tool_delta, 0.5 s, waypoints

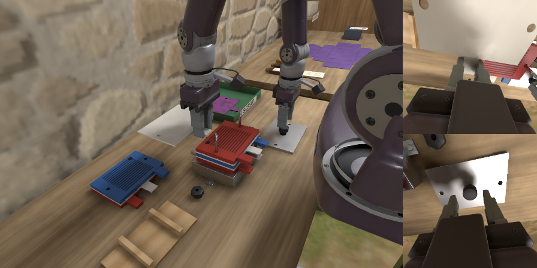R 253 437 715, 1 100 0, 55 0 84, 50. L -16 334 522, 0 100 -1, 55 1 84, 25. Base. Camera 1324, -3 56 83, 100 6 0

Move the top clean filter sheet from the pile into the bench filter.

R500500500 L401603512499499500495 B500500500
